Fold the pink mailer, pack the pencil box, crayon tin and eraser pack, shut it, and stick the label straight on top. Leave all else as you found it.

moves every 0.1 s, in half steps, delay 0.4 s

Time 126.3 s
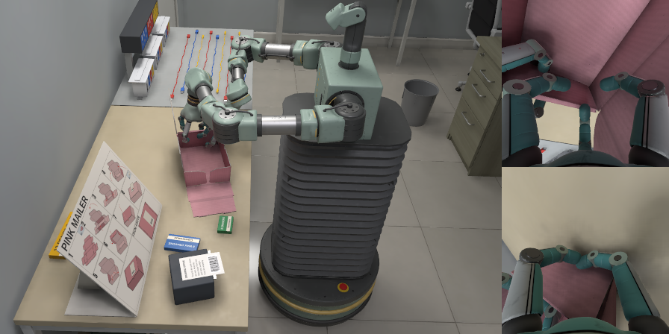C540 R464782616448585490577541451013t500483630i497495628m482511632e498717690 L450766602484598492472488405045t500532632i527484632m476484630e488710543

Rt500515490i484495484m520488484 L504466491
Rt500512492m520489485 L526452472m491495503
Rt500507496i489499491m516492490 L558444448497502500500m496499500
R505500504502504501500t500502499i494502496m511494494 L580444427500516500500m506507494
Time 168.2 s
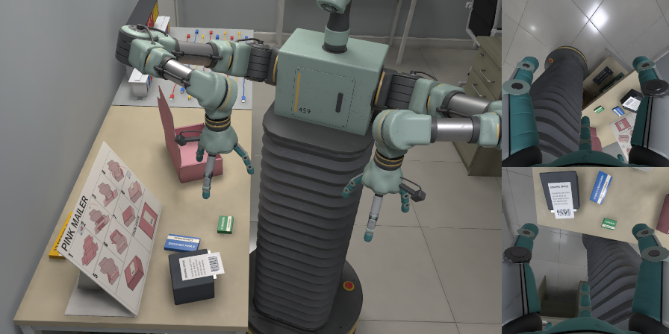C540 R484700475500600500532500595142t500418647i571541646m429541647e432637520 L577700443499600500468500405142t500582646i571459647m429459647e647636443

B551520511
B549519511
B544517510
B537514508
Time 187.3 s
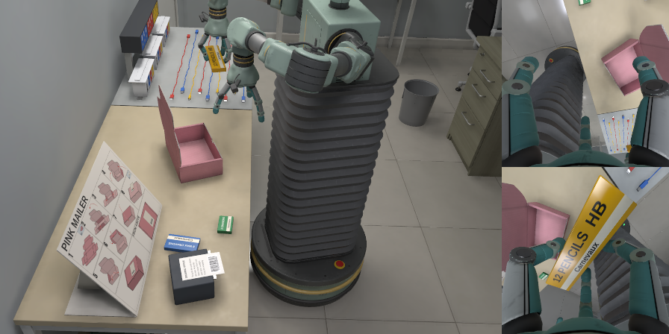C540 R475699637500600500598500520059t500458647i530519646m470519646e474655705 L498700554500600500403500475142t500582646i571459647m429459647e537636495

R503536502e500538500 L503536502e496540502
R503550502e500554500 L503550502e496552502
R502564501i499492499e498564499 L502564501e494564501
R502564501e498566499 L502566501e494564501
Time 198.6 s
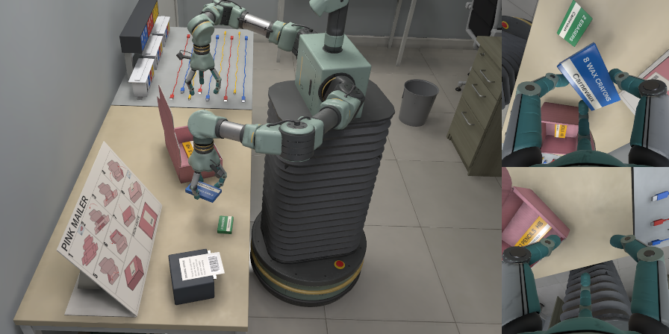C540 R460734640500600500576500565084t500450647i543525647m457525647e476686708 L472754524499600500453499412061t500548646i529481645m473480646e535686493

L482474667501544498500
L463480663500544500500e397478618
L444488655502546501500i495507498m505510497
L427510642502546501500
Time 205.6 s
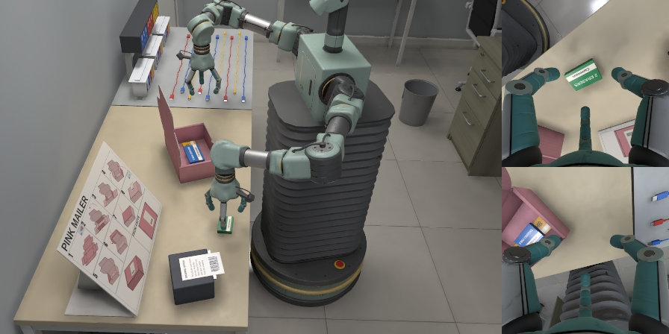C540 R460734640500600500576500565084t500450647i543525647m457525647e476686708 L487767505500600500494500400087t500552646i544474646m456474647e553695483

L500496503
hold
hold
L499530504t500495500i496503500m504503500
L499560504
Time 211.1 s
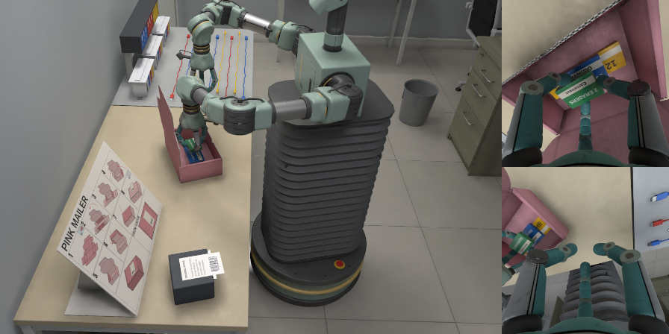C540 R460734641500600500576500565030t500477647i520511647m480511647e476685708 L455766589501600500535500406047t500528646i528484646m471483646e498695533

Lt500493498i487505496m512504496
hold
hold
hold
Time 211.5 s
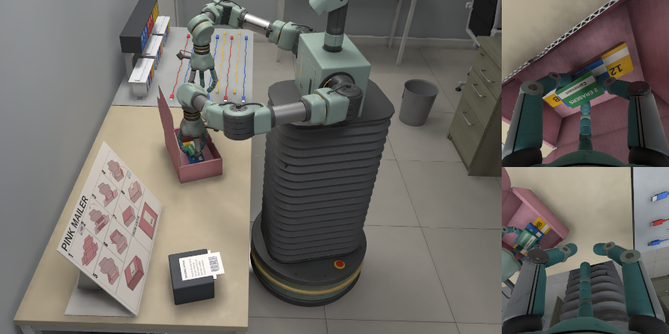C540 R460734641500600500576500565030t500477647i520511647m480511647e476685708 L455771589500600500535500406047t500529646i528484646m471483646e497700534

hold
L504498498
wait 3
Lt500497499i494503498m507502498
Lt500501500i500501500m501500500
Lt500502500i501499500m499499500
Lt500503500i502499500m497499500
Lt500503500i503498500m497498500
Lt500509500i506496500m493496500
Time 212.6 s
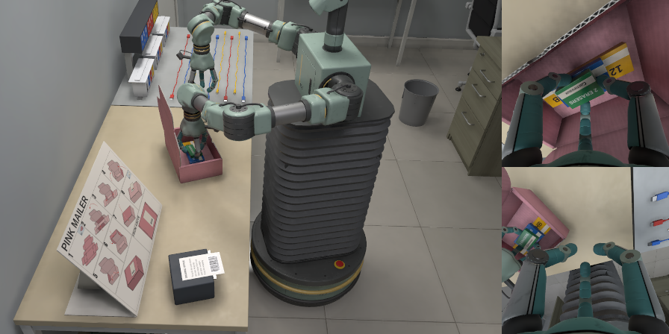C540 R460734641500600500576500565030t500477647i520511647m480511647e476685708 L455771589500600500535500406047t500528646i528483646m471483646e497700534

Lt500511500i507496500m490494500
Li505497500
Lt500506500m498499500
Lt500502500m502501500
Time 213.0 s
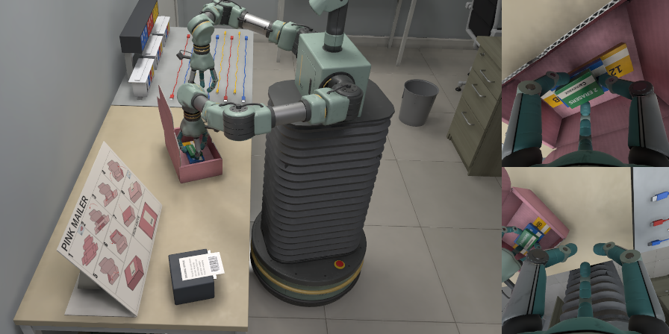C540 R460734641500600500576500565030t500477647i520511647m480511647e476685708 L455771589500600500535500406054t500532646i531482646m468482646e497700534

hold
L503496500
L503494500
hold
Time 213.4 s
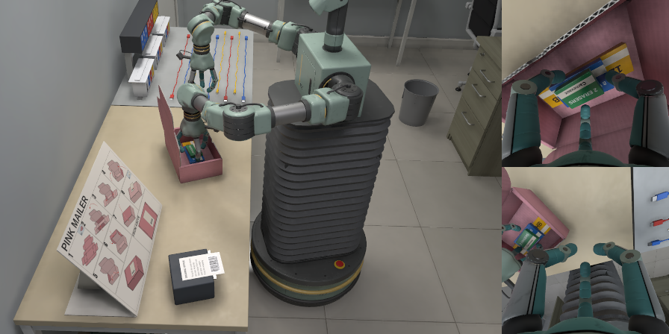C540 R460734641500600500576500565030t500477647i520511647m480511647e476685708 L455771589500600500535500406072t500543646i537479646m460477646e497700534

L501490498
L501486498
L501464498
L503434500
L503406500
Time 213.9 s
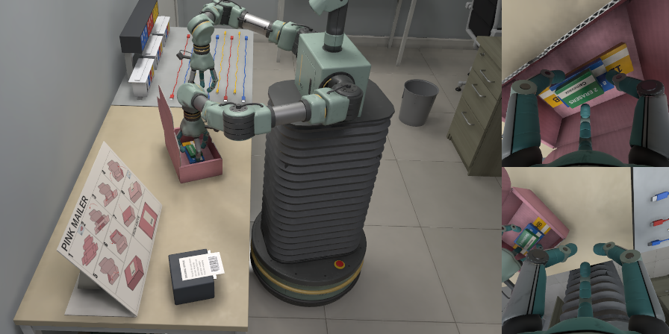C540 R460734641500600500576500565030t500477647i520511647m480511647e476685708 L455771589500600500535500406071t500543646i537479646m462478646e497700534

L503392500
L504406498
L504436498
L503468500
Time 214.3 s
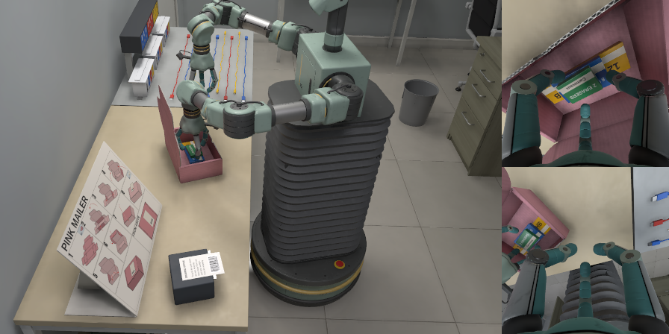C540 R460734641500600500576500565030t500477647i520511647m480511647e476685708 L455767589500600500535500406071t500543646i537479646m462478646e498697533

hold
hold
hold
hold
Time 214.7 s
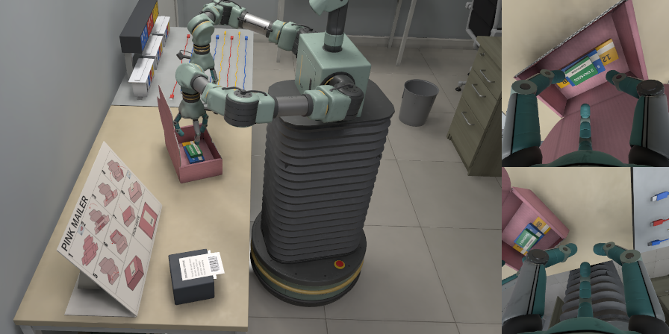C540 R460734641500600500576500565030t500477647i520511647m480511647e476685708 L455751589500600500535500406071t500543646i537479646m462478646e499687533

R494474495496484499500 L521476478500534503500t500492500i493504500m507504500
R481454491490468497500 L538454458504568505500t500489500i490506500m510506500
R469442488485454497500 L551434440505598506500t500489500i490506500m510506500
R465448484481450496500 L557432435507606507500t500489500i490506500m510506500
R454464482477452498500 L555434434507608507500t500490500i491505500m509505500
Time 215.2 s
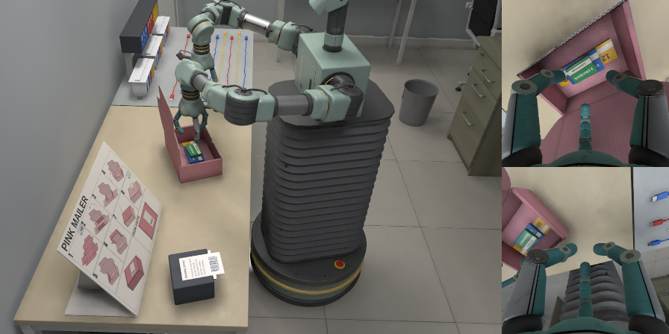C540 R460734641500600500576500565030t500477647i520511647m480511647e476685708 L455750589500600500535500406071t500543646i537479646m462478646e499687534

R444478482474456498500 L553440434506608509500t500497499i496502499m504502499
R435486480474462501500 L547448435506608512500t500498500i498501500m501501500
R431486479476466502500 L541458433507608515500i498501500m501501500
R430484477476472505500 L536464430507608517500t500495499i494504498m506503498
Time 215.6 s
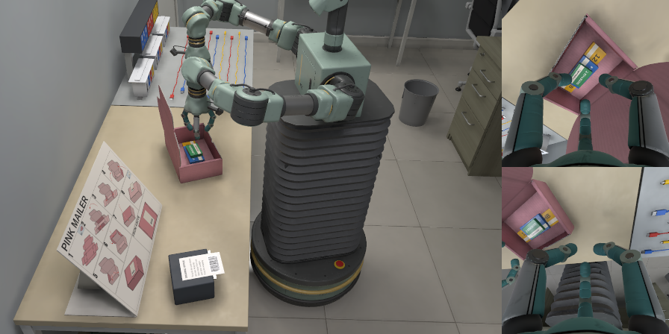C540 R456727639503600493561504579030t500477647i520511647m480511647e477682708 L461742581498600503491503400045t500530646i526485646m473485646e505680524

R430482477478476506500 L530468428509608519500t500501500i499500500m500500501
R432480478480480508500 L513466428509608521500t500497499i496502499m504502499
R431480479481482506500 L491464427511606525500t500500501i502499501m500500501
R431480479481484506500 L461460425510606530500t500499500i498501499m502501499
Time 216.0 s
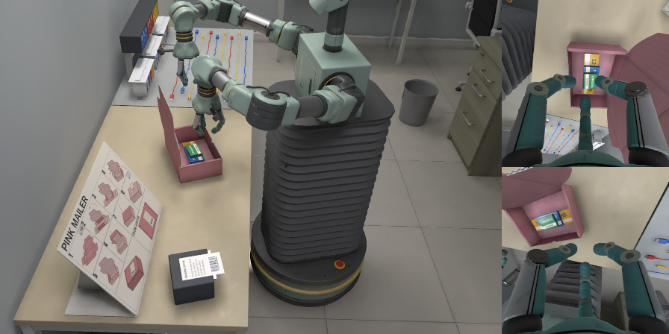C540 R446724636506598480541516590030t500477647i520511647m480511647e476683707 L469733571495599509435504424035t500525646i521488646m477487646e517675511

R431482479481484506500 L435456423511604535500t500500501i502499501m499500501
R435490477483486507500 L416456424510598537500t500498499i497502499m503502499
R440496477484486505500 L410458430511594535500t500501501i502499501m499499501
R457516474488490506500 L414482448511582533500t500501501m499499501
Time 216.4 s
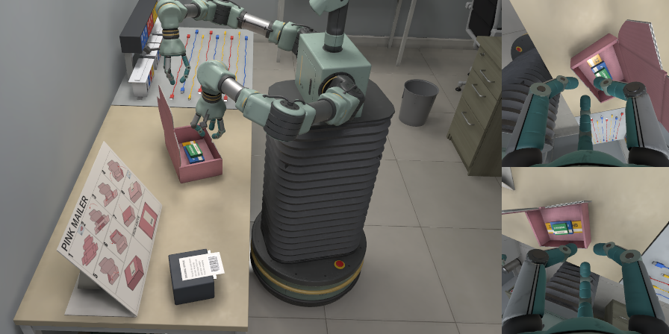C540 R434721631507595469528528592030t500477647i520511647m480511647e474683702 L471728559492598519403497474028t500523646i518489645m481489646e528676500

R477532474492494504500 L425514470510568527500t500501501
R494538478 L445532490506546519500
R502526487 L468528499503526512500
R504512495 L488512503500512507500
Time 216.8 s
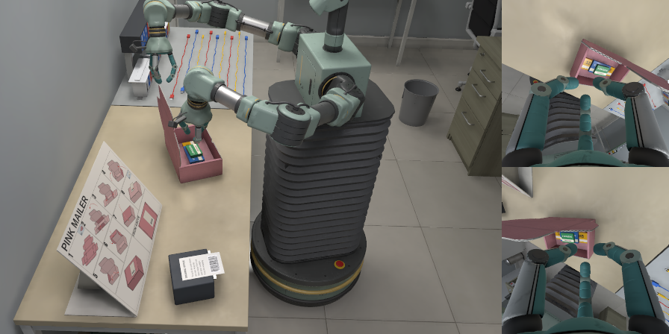C540 R423719627507592461519538591030t500477647i520511647m480511647e472683693 L459721547487594532407478529026t500522646i518490645m482490646e530677498

R506502499500500500500
hold
hold
L502498501
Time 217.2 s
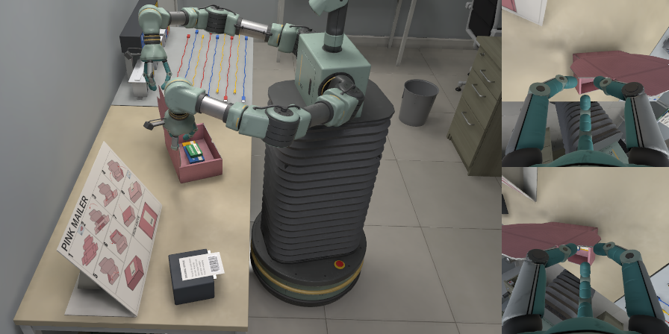C540 R419725623507590458516541590030t500477647i520511647m480511647e471687690 L448724543487591540424465554030t500523647i520489646m480488647e524681502

hold
hold
hold
R505496504 L503496502
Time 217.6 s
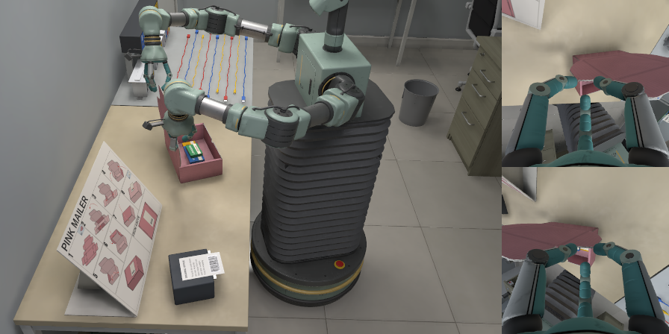C540 R419725623507590458516541590030t500477647i520511647m480511647e471687689 L448725543487591540425464556030t500523647i520489646m480488647e524681502

L502496504
hold
L502496504
hold
hold
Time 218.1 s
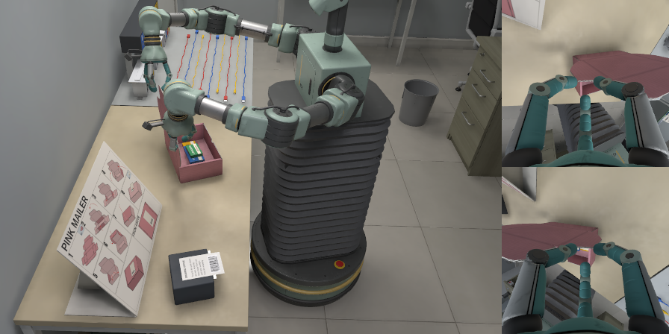C540 R419725623507590458516541590030t500477647i520511647m480511647e471687689 L448725543487591540425464556030t500523647i520489646m480488647e524681502

R508528489 L501528518
R514556478500502500500 L499556532500498500500
R514574468500514493500 L495574541502484494500
R510562470502534484500 L491564536506464485500
R504536478504568468500e495538479 L491538523511432471500
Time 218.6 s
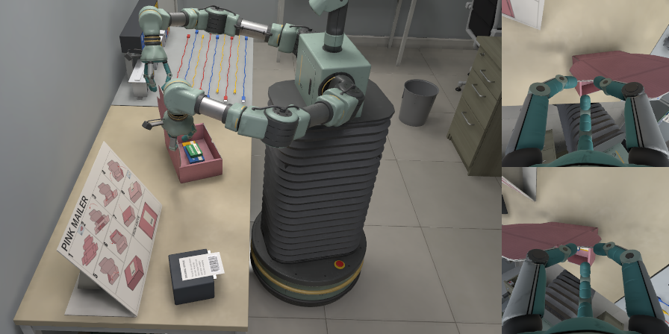C540 R419726623507590458516541590030t500477647i520511647m480511647e471687690 L447725544487591540425464556030t500523647i520489646m480488647e523681502

R502514487507596456500 L493516513515402459500e487510511
R502500497505616452500 L502500504515384459500
R508496503503622455500 L509496501514378463500
R517496510500616466500e505536541 L521496505511384478500
